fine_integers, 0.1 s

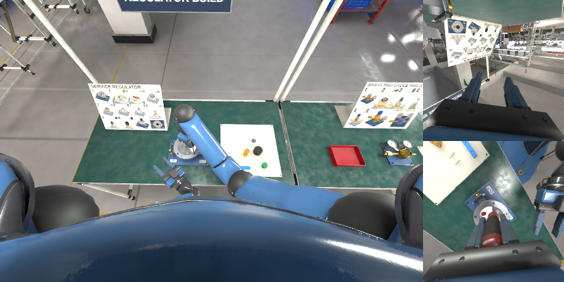R 439 106 238, 0 0 -100, -89 45 0, 30. L 346 258 176, 65 76 3, -75 63 22, 49. Base. Camera 93 1 942, 45 1 -89, 2 -100 0
43928,10560,23821,16425,-26722,21,2987,34645,25752,17570,-5116,15197,8562,4852,0,0,0

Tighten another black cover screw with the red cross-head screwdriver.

43741,10566,23893,22211,-22152,38,79,34642,25752,17566,-5115,15197,8562,4852,-1,-3,0
